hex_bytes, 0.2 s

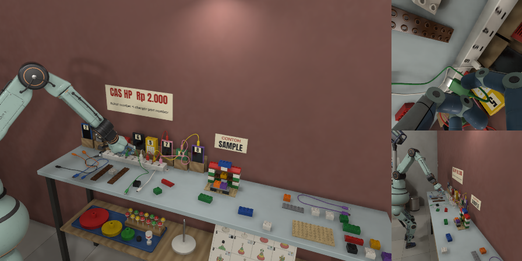R -338 717 1314, 28 82 50, 34 -57 75, 24, tips 0 27 99, 15 6 131, -15 6 131. Base. Camera 829, 1 39 92, 100 -4 0

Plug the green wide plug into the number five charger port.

84A9068AB6517FC7ACEF7800800800800800800800800800800800800
